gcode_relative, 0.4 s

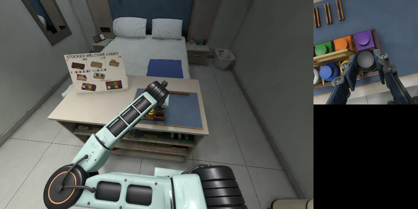R 441 181 922, 51 1 -86, 1 -100 0, 32. Base. Camera -4 144 1459, 64 8 -76, 12 -99 0

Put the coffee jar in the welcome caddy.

G91 G1 X0.6 Y-0.6 Z-3.4 A0.0 B0.0 C0.0 S0.0
